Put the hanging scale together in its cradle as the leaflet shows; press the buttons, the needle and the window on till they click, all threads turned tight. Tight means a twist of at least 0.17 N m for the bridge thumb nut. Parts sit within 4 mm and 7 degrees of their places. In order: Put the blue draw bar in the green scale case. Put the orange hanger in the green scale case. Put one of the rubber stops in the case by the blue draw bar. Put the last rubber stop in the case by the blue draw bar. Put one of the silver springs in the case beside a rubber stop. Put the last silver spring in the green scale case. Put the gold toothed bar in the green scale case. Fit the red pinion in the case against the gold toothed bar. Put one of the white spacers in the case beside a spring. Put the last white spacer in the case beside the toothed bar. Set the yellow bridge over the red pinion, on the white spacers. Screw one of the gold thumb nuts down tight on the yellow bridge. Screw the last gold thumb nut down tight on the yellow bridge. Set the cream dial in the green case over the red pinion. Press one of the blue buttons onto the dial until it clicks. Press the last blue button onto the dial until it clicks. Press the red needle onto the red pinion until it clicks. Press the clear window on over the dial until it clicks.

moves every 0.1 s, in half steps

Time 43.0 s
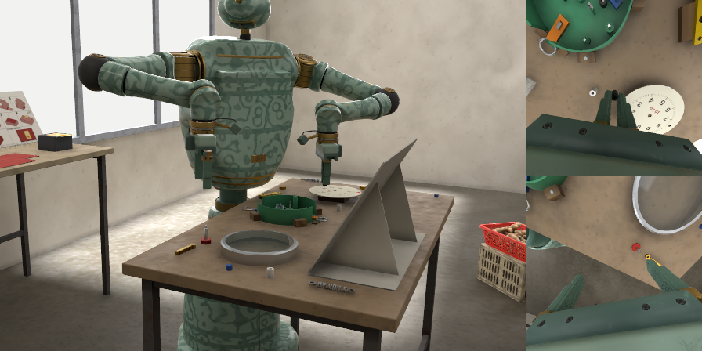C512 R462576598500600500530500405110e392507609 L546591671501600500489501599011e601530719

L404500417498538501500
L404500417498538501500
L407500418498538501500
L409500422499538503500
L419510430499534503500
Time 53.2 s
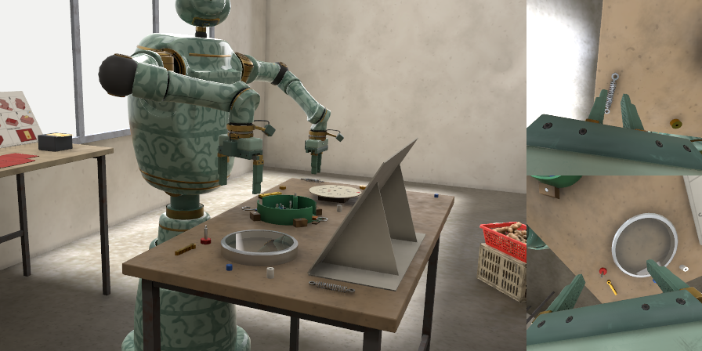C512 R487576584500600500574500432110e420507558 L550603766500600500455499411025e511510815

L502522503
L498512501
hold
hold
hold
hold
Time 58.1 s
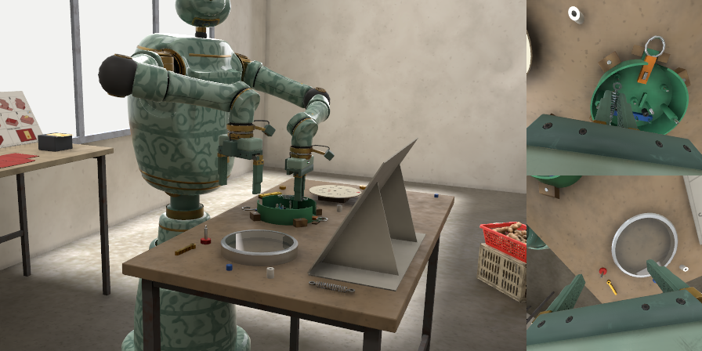C512 R487576584500600500574500432110e420507558 L527600655499600500460499408012e544531725

hold
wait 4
L500500500499500498500
L502504499
L503508498499500498500
L502510499
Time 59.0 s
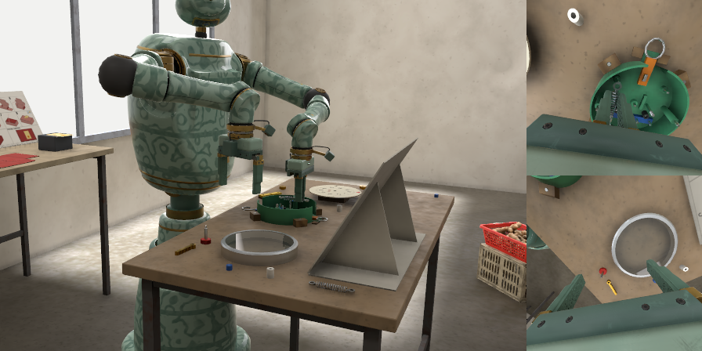C512 R487576584500600500574500432110e420507558 L528601655500600499460499408012e544531725

L500510500
L498510501
L498510501
L500510500
L500508500
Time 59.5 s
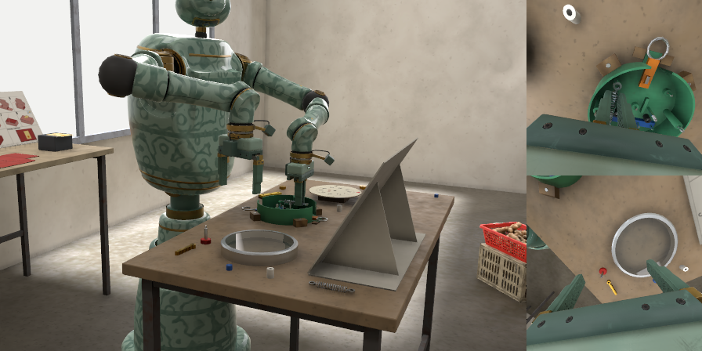C512 R487576584500600500574500432110e420507558 L528604655500600499460499408012e543533725

L500508500
L500510500
L498510501
L498510501
L498510501
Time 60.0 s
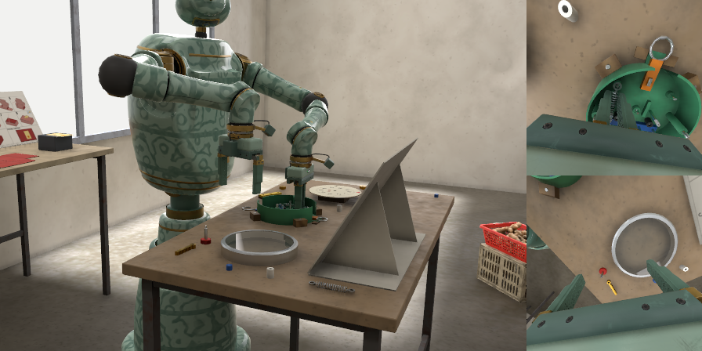C512 R487576584500600500574500432110e420507558 L528607655500600499460499408012e542535725

L500510500
L500510500
L500506500
hold
L500502500
hold
hold
L500500500
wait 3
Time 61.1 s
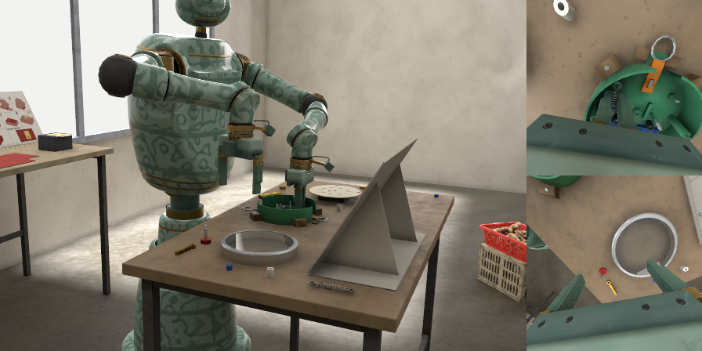C512 R487576584500600500574500432110e420507558 L528609654500600499460499408012e542536724

R500498500500500500460 L500500500500500500510
R500498500500500500460
R500500500500500500460
L498498501
hold
hold
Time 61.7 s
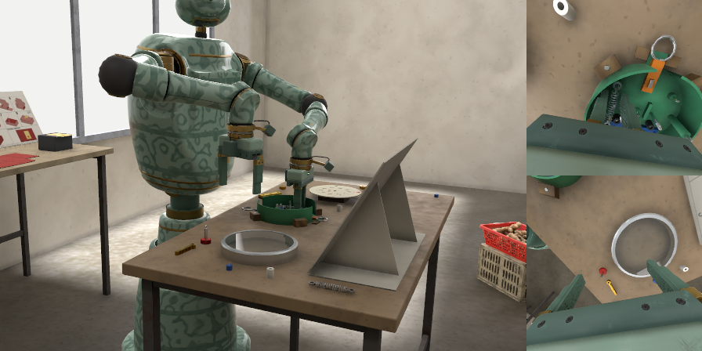C512 R487576584500600500574500432108e420507558 L528609654500600499460499408022e542536724

R498498501500500500460
R498498501500500500460
R498498501500500500460
R500500500500500500487
hold
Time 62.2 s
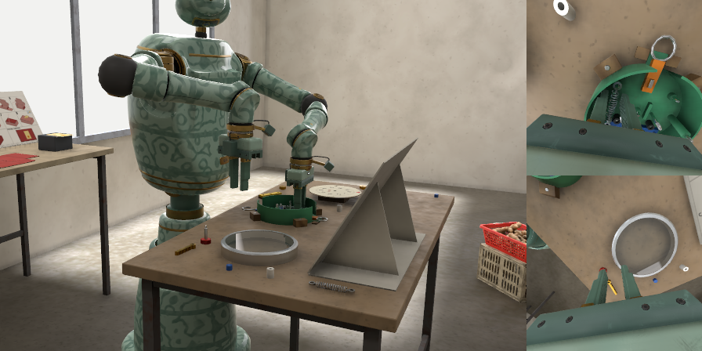C512 R487576584500600500574500432025e420507558 L528609654500600499460499408022e542536724

hold
R502500496502502499500 L500494500
R511500487502510496500 L500484500
R521500469505520492500 L498468501499500498500
R535502449508530490500 L498446501
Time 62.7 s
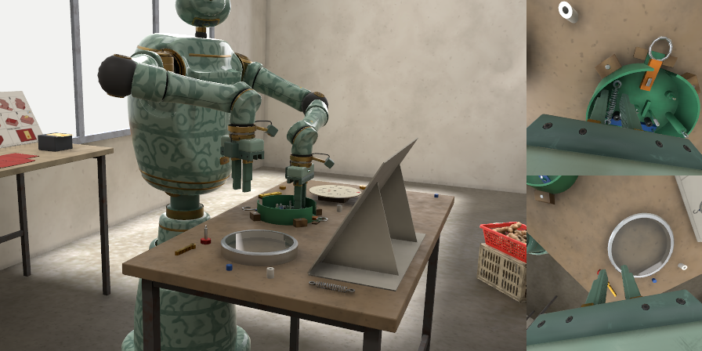C512 R489576581502600502568500427025e420507558 L528605654500600499460499408022e543534725

R548504432511538487500 L500436507
R561504415512548481500 L502442522501502502500
R569506401512556477500 L501454544501504502500
R575504395508558474500 L502468569503506501500
R574504390505560474500 L501478583503508501500
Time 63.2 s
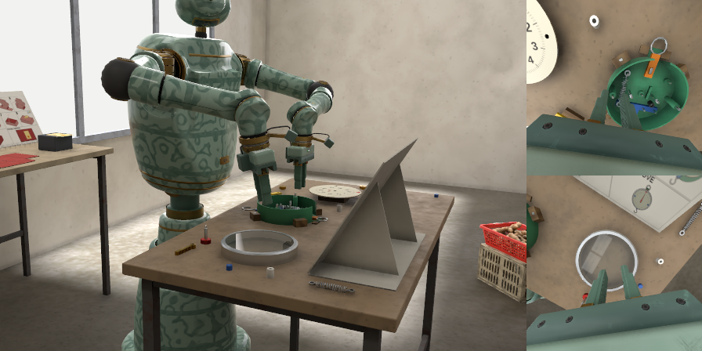C512 R506578558521597508531501405025e422509558 L528592663500600499458499409022e548525733

R576502389501560471500 L501482583503508501500
R572504390500560472500e540508501 L501484576503506501500
R566502396498556473500e541506503 L502488562503504501500
R560500406495550475500 L500492547503504501500
R550502419493542481500 L500494531
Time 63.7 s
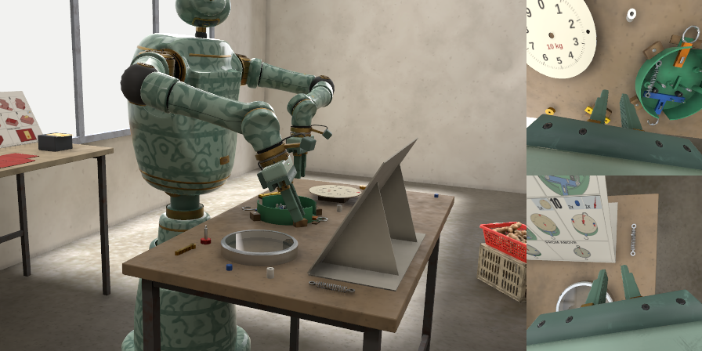C512 R524579530543590492480501402025e433512559 L529588681500600500453500412022e550521749

R542502433494534485500 L500496519500502500500
R531500451495526487500
R520508467495518491500
R510524482497510495500
R503540493
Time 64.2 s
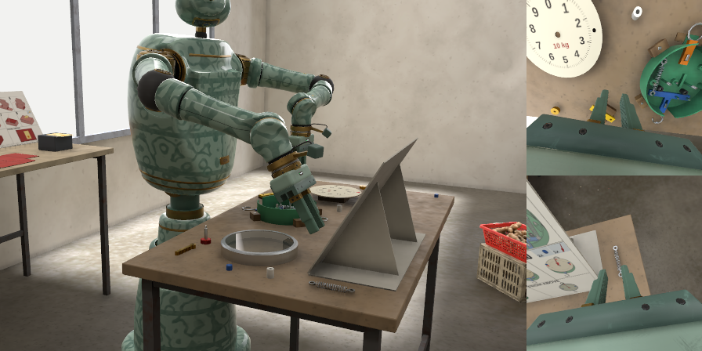C512 R531582518548585479460500408025e441515561 L529588683500600500452500412022e550520752

R500550500
R500552500
R500554500
R501554502
R498552501
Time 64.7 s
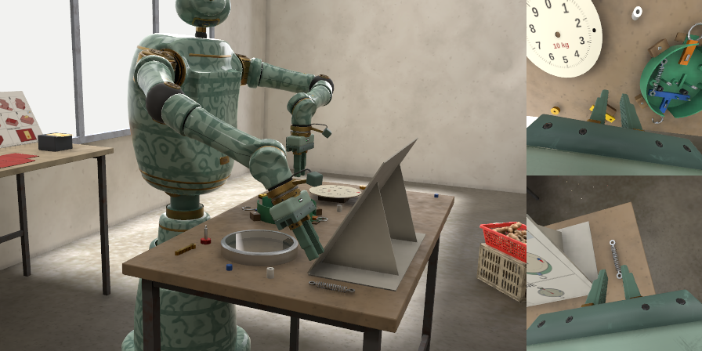C512 R531595518549585479460500408025e445523563 L529588683500600500452500412022e550520752

R498544501
R500532500
R500518500
hold
R498500501
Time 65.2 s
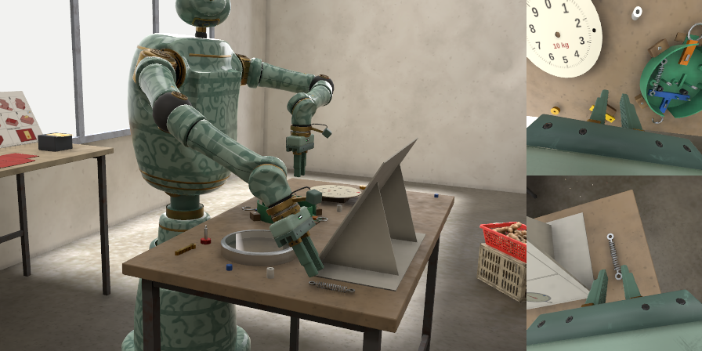C512 R531604518549585479460500408025e448527565 L529588683500600500452500412022e550520752

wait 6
R500498500
hold
hold
R502504496
R507512491
R509520492
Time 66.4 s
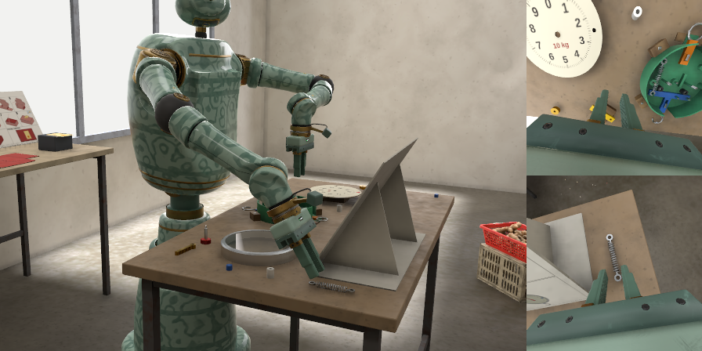C512 R532605517549585479460500408025e450529566 L529588683500600500452500412022e550520752

R512520493
R509516495
R505510497
hold
R500500500
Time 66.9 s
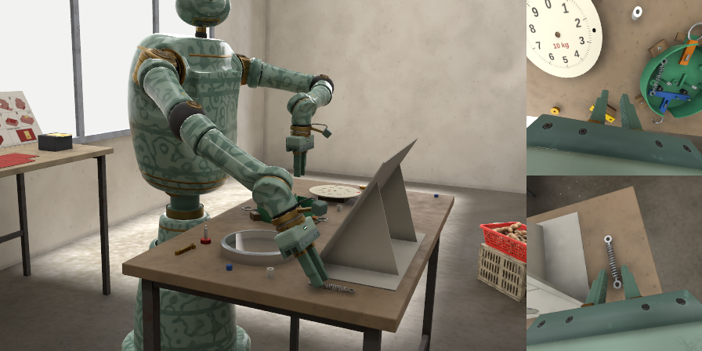C512 R534609516549585479460500408025e456533571 L529588683500600500452500412022e550520752

hold
hold
R500500500500498500500
hold
hold
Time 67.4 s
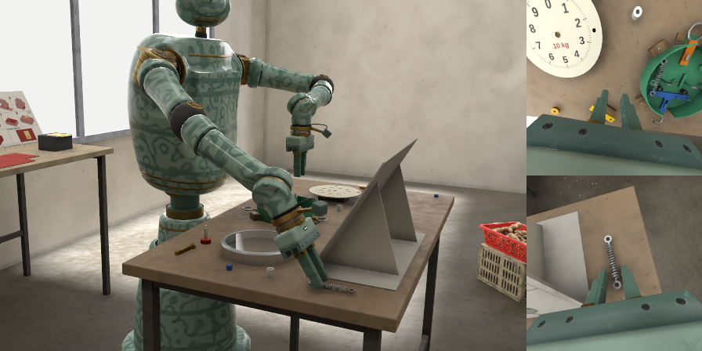C512 R534609516549585479461500408025e457533571 L529588683500600500452500412022e550520752

hold
R498500501
R500502500
R499502498
hold
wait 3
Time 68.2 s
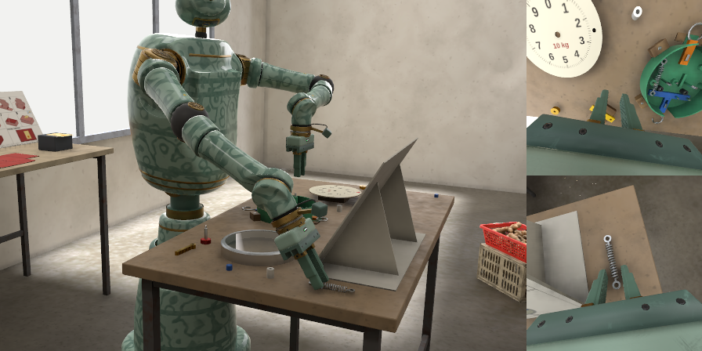C512 R534610516549585480461500408025e457534572 L529588683500600500452500412022e550520752

R498498501499500498483
hold
hold
hold
R500492500500498500495
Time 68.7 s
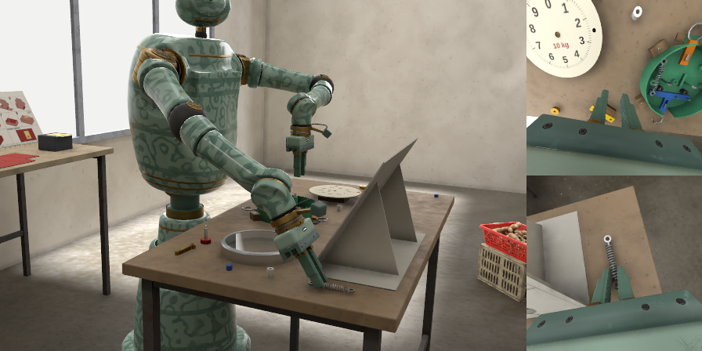C512 R533610516549585479461500408012e456534571 L529588683500600500452500412022e550520752

R500478500
R498456501500500500500
R497434502e467446468
R490416503e458436465
R479408508501500502500
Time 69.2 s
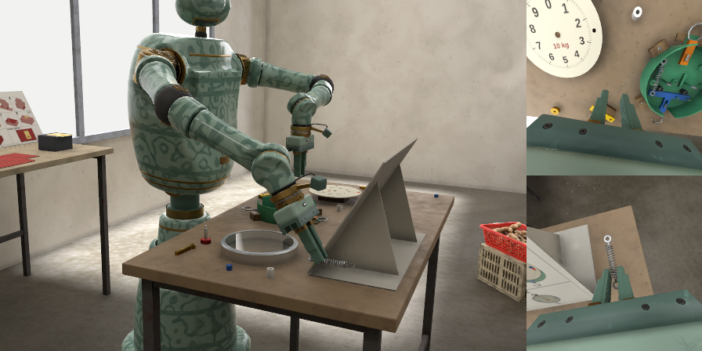C512 R533597516549584479461500408012e449523565 L529588683500600500452500412022e550520752

R462420511
R445444514
R437470528
R444488550
R463498575500500500500
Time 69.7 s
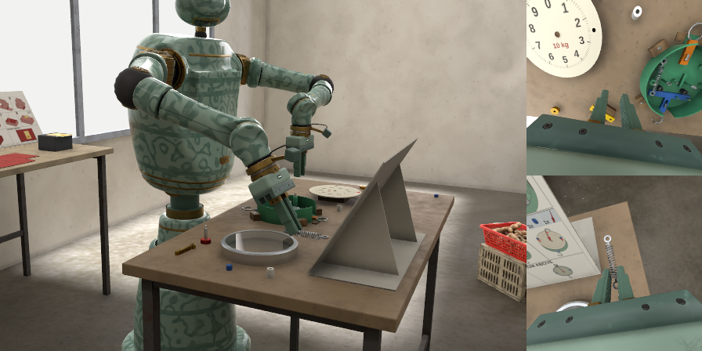C512 R519584524549584479461500408012e429513559 L529588683500600500452500412022e550520752

R483500601
R500502617
R511500624
R518500624
R524500623e535500500
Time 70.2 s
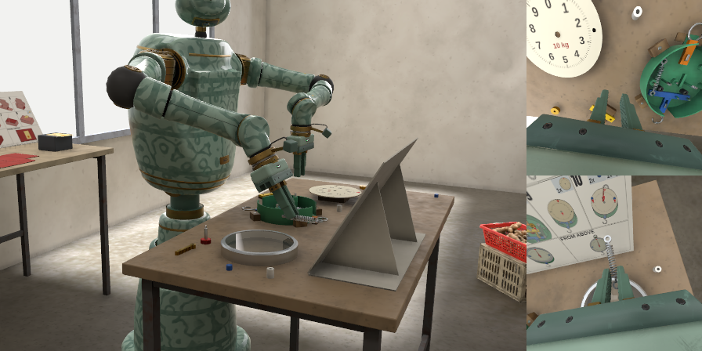C512 R520584552549585479461500408012e424513559 L529588683500600500452500412022e550520752

R526500622500500500500
R525500620
R523500621
R523500621500500500500
R522508615
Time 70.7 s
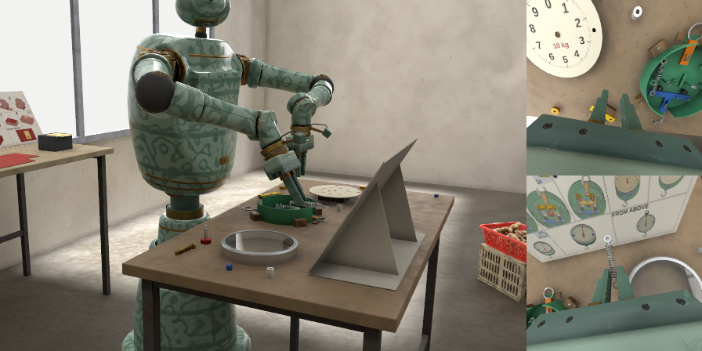C512 R527584584549585479461500408012e440516560 L529588683500600500452500412022e550520752

R519522603
R515540580e562528526
R510556552e545532524
R505562527e526534520
R500562512
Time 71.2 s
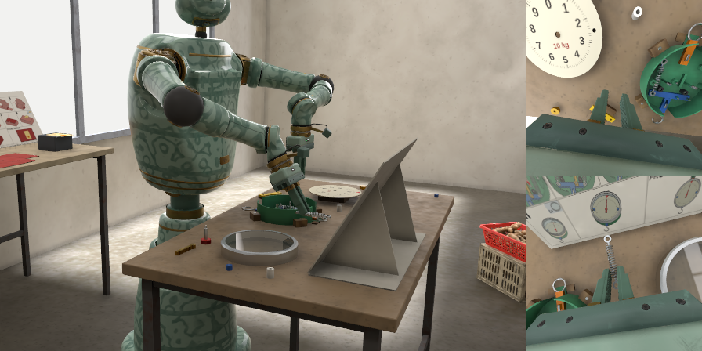C512 R530597603549585479461500408012e454524567 L529588683500600500452500412022e550520752

R499554503
R498550501
R498542501
R499528498
R500514500
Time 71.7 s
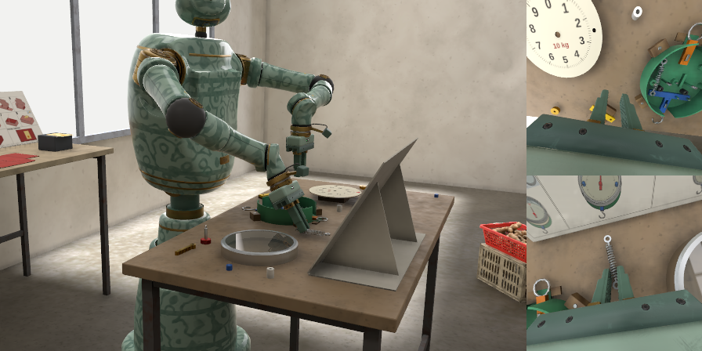C512 R530608603549585479461500408012e455531569 L529588683500600500452500412022e550520752

hold
R498500501
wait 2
R500500500
R500504500
R500508500
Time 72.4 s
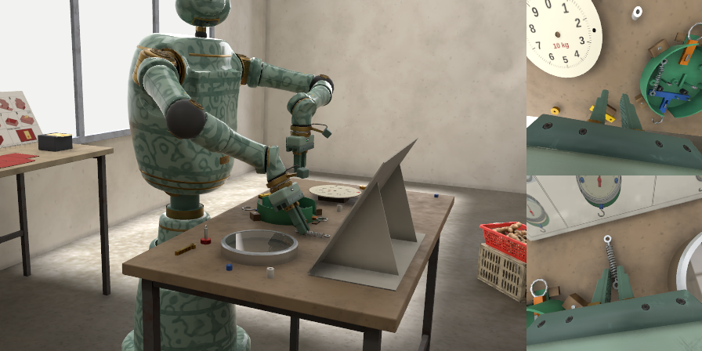C512 R530609603549585479461500408012e455531570 L529588683500600500452500412022e550520752

R500508500
R500500500
hold
hold
hold
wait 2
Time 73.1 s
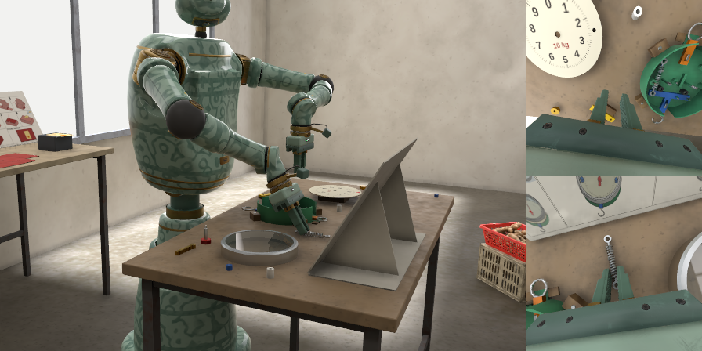C512 R530609603549585479461500408012e455532570 L529588683500600500452500412022e550520752

R498498501500500500513
hold
hold
R500500500
R500498500
R500486500
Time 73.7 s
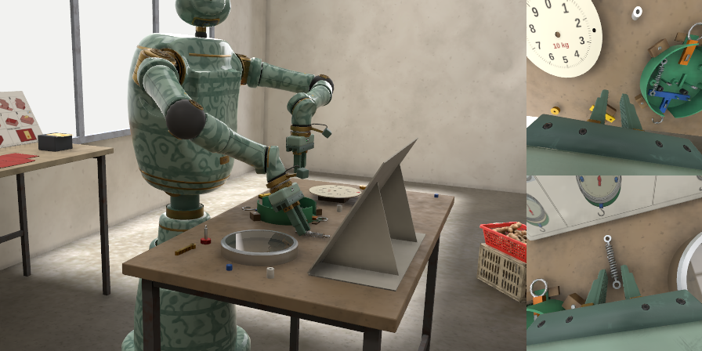C512 R530609603549585479461500408025e455532570 L529588683500600500452500412022e550520752

R500472500
R498458501
R500448500499500503500
R507442496504500511500
R515448494511500526500
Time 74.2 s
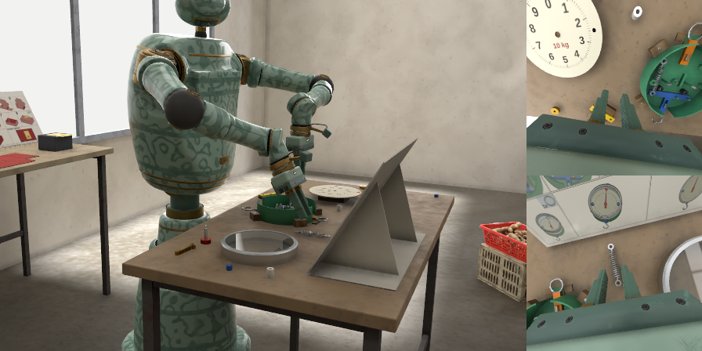C512 R531597603544588481461500408025e455526568 L529588683500600500452500412022e550520752

R524468490517500544500
R532490488523500554500
R532516490525500553500
R524534493519500544500
R514542496512500528500
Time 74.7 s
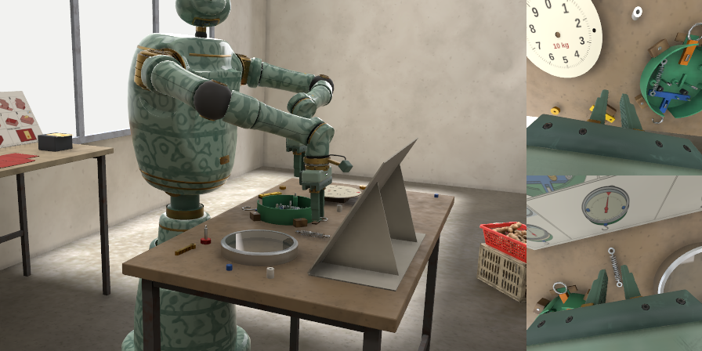C512 R539599600504600498462499408025e470521575 L529588683500600500452500412022e550520752

R506540499505502513500
R499532498
R499520498
R500510500500500500500
hold
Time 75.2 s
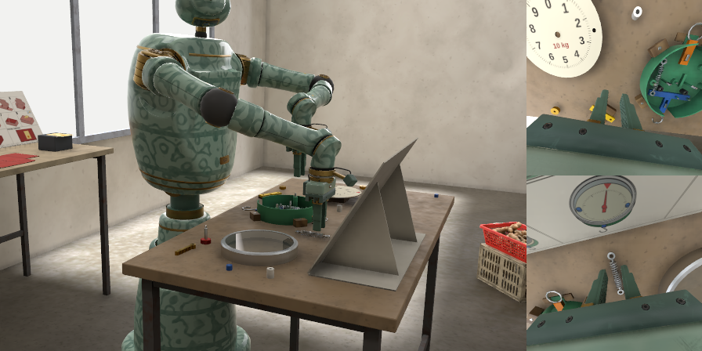C512 R539606600500600500461499408025e474525580 L529588683500600500452500412022e550520752

hold
hold
hold
R501512497
R501524497
R502526499
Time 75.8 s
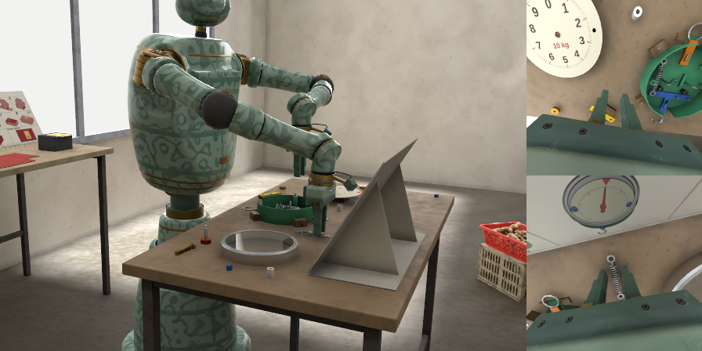C512 R539609600500600499461499408025e474527580 L529588683500600500452500412022e550520752

R500520500
hold
hold
R500500500
hold
hold
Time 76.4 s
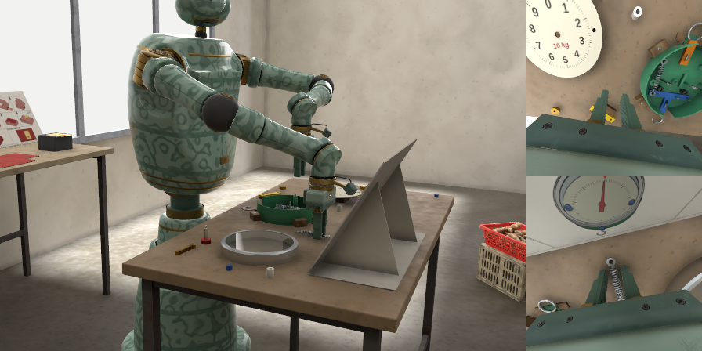C512 R539611599500600499461499408025e474528581 L529588683500600500452500412022e550520752

hold
R498498501500500500483
hold
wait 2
R500490500500500500495
R500476500
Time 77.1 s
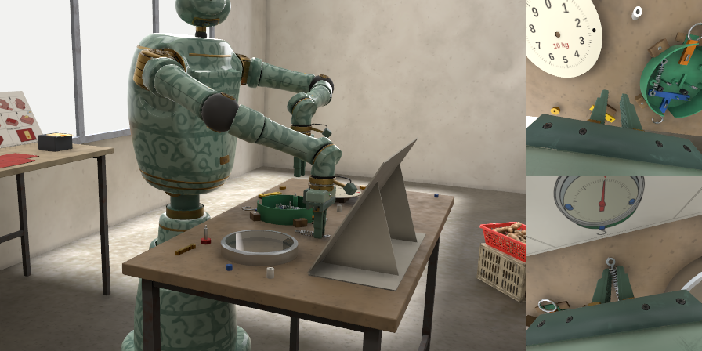C512 R539611599500600499461499408012e474528581 L529588683500600500452500412022e550520752

R496458505e496470486
R491440512e493458481
R479432531
R461438556
R448456577501502502500
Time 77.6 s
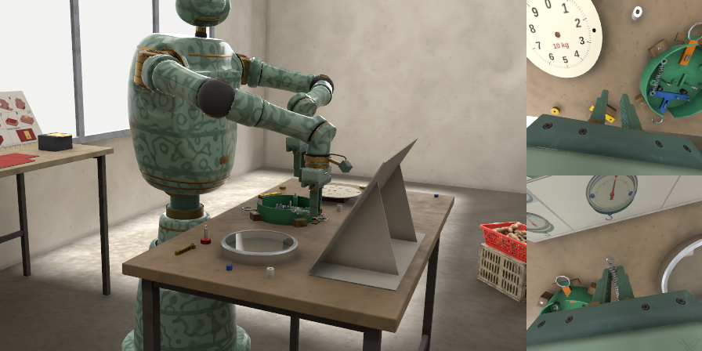C512 R535596606500600499461499408012e472519576 L529588683500600500452500412022e550520752

R441476589
R443494588
R449502579500500500500
R457506565
R465508551
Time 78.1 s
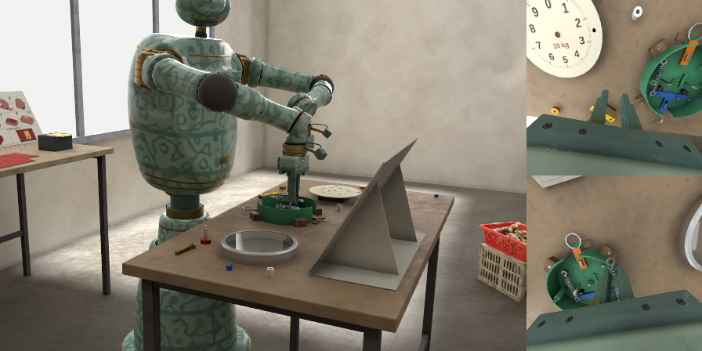C512 R521594627501600499460500408012e473516577 L529588683500600500452500412022e550520752

R477512535
R486514520
R493512509
R498504504500502500500
R500500500
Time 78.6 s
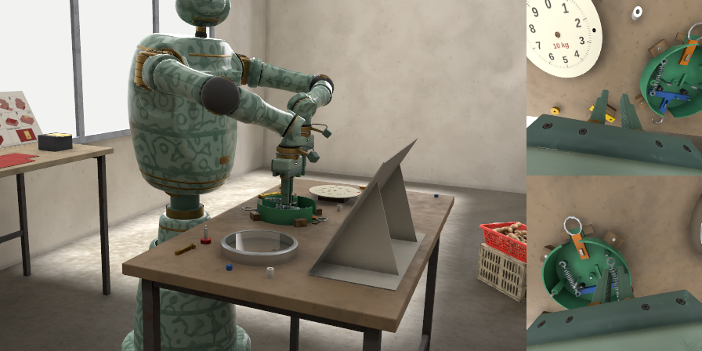C512 R518597632500600500460500408012e474518578 L529588683500600500452500412022e550520752

hold
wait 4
R499500503
R500500507500498500500
R502502511502498499500
R503502512502498499500
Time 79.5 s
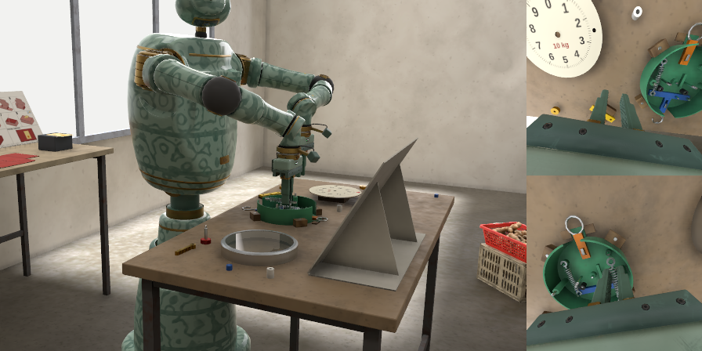C512 R518597633500600500460500408012e475518579 L529588683500600500452500412022e550520752

R502504511502498499500
R500506504
R498510501
R498510501
R498510501
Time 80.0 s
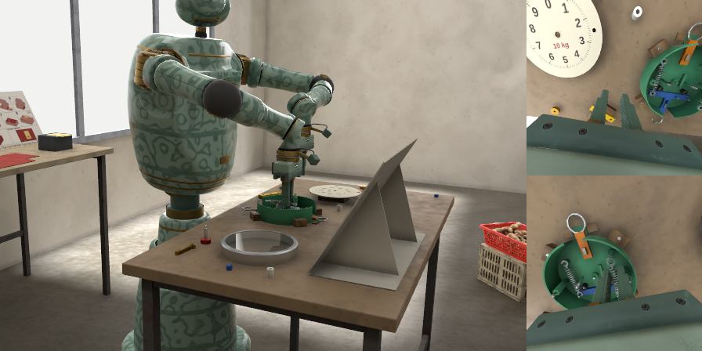C512 R519599634501600501461501408012e475520580 L529588683500600500452500412022e550520752

R500510500
R500510500
R500510500
R500510500
R498510501
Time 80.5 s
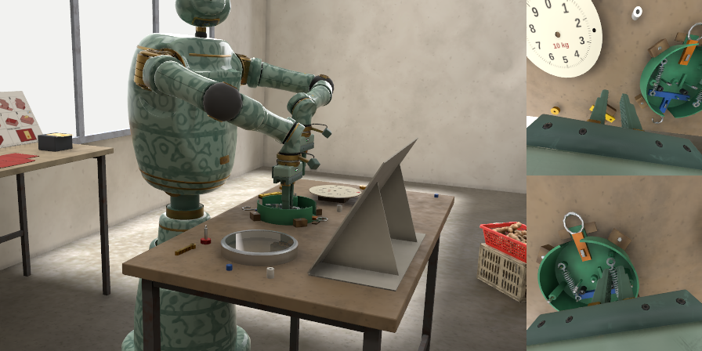C512 R519602634501600501461501408012e475522580 L529588683500600500452500412022e550520752

R498510501
R500510500
R500510500
R500510500
R500510500
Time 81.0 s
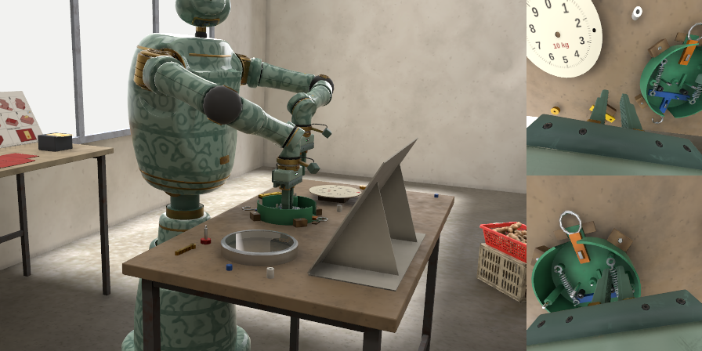C512 R519605634501600501461501408012e475524581 L529588683500600500452500412022e550520752

R498510501
R498510501
R498510501
R500510500
R500510500
